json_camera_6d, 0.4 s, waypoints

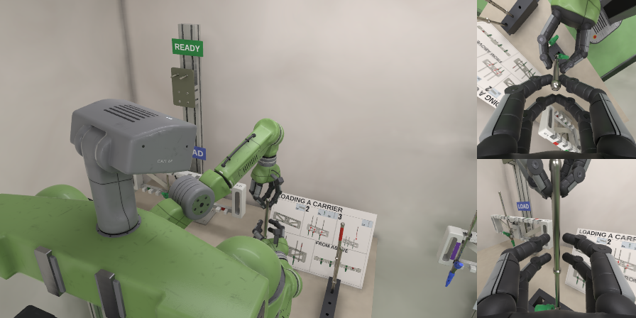R 94 234 1153, -15 -46 88, 99 -5 14, 18, tips 19 -17 147, 18 17 147, -18 17 147, -18 -17 147. L 86 145 1131, -2 89 45, -90 18 -39, 6, tips 19 9 146, 18 -12 146, -18 -6 146, -18 4 146. Base. Camera 1056, 2 -89 -46
{"right": {"position": [0.094, 0.234, 1.153], "rotation": [0.018, -0.889, -0.458, 0.989, -0.051, 0.138], "gripper": 0.018, "thumb": [0.019, -0.017, 0.147], "index": [0.018, 0.017, 0.147], "middle": [-0.018, 0.017, 0.147], "ring": [-0.018, -0.017, 0.147]}, "left": {"position": [0.086, 0.145, 1.131], "rotation": [0.427, 0.419, -0.801, -0.904, 0.176, -0.390], "gripper": 0.006, "thumb": [0.019, 0.009, 0.146], "index": [0.018, -0.012, 0.146], "middle": [-0.018, -0.006, 0.146], "ring": [-0.018, 0.004, 0.146]}, "base": [0.000, 0.000, 0.000]}

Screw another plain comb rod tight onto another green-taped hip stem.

{"right": {"position": [0.094, 0.233, 1.152], "rotation": [0.018, -0.889, -0.458, 0.989, -0.051, 0.138], "gripper": 0.019, "thumb": [0.019, -0.017, 0.147], "index": [0.018, 0.017, 0.147], "middle": [-0.018, 0.018, 0.147], "ring": [-0.018, -0.017, 0.147]}, "left": {"position": [0.102, 0.145, 1.130], "rotation": [-0.470, 0.394, -0.790, -0.882, -0.234, 0.409], "gripper": 0.000, "thumb": [0.019, 0.000, 0.142], "index": [0.018, 0.002, 0.140], "middle": [-0.018, 0.007, 0.139], "ring": [-0.018, -0.011, 0.138]}, "base": [0.000, -0.001, 0.000]}
